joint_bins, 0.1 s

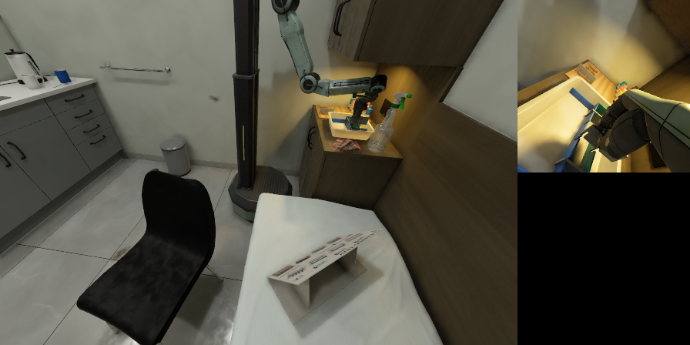R joints 18 23 80 43 -107 -98, 593 -29 929, 10 7 -99, 0 100 7, 0, tips 19 46 148, 30 64 150, 7 63 149, -14 52 68. Torso joints 752. Base. Camera 164 -1278 1375, -11 78 -62, 99 17 3

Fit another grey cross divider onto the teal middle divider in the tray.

128 127 125 127 131 125 0 127 127 129 128 128 128 128 128 128 128 128 128 128 128 128 128
